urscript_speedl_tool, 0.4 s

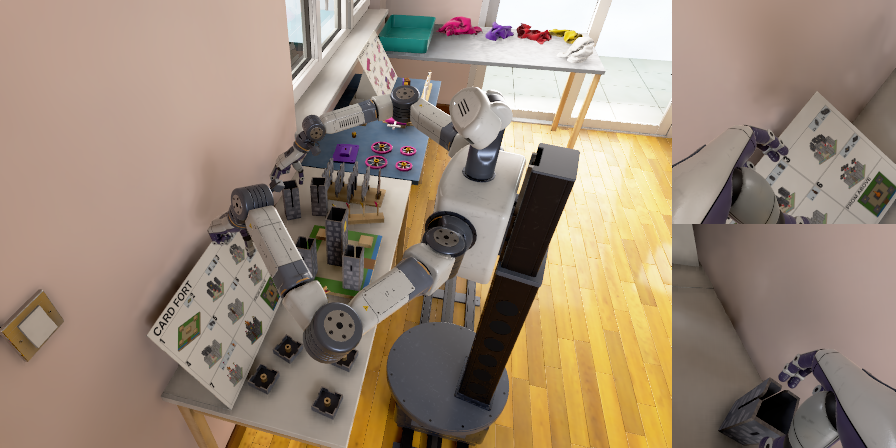R -185 914 1283, 0 100 0, -96 0 -27, 66, tips 15 6 124, 24 87 125, 6 87 125, -10 40 66, -21 39 60. L -267 763 805, 0 100 0, 83 0 -56, 74, tips 15 -3 124, 24 -91 126, 7 -91 125, -10 -40 66, -21 -39 59. Base. Camera 1060, -1 65 76, 100 2 0

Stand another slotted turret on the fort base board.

speedl(in_tool([-0.001, 0.001, 0.036, 0.00, 0.00, 0.00]), a=5) # right
rq_move(120) # right
set_thumb([0.000, 0.009, 0.000]) # right
set_index([0.000, -0.012, 0.000]) # right
set_middle([0.000, -0.012, 0.000]) # right
set_ring([0.000, 0.000, 0.000]) # right
set_little([0.000, 0.000, 0.000]) # right
speedl(in_tool([0.000, 0.000, 0.000, 0.00, 0.00, 0.00]), a=5) # left
rq_move(59) # left
set_thumb([0.000, 0.000, 0.000]) # left
set_index([0.000, 0.000, 0.000]) # left
set_middle([0.000, 0.000, 0.000]) # left
set_ring([0.000, 0.000, 0.000]) # left
set_little([0.000, 0.000, 0.000]) # left
set_base([0.000, 0.000, 0.000])
